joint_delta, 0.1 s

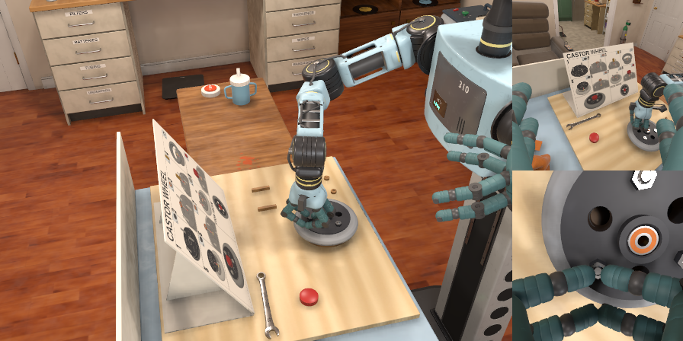R joints 70 12 -83 85 70 -91 -73, 449 13 59, 0 -1 -100, -81 58 0, 3, tips 19 -9 109, 19 10 109, -19 7 108, -19 -7 108. L joints -4 48 72 134 -68 91 -90, 334 346 445, 78 -56 -27, -55 -83 11, 112, tips 19 66 131, 19 -66 131, -19 -66 131, -19 66 131. Torso joints 741. Base. Camera 721 883 942, -14 -78 -62, -98 21 -4

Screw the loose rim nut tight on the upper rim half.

R486508521494488490784497t500505497i500493496m500496496r500504496 L501503500499501500502500 T499 B500500500
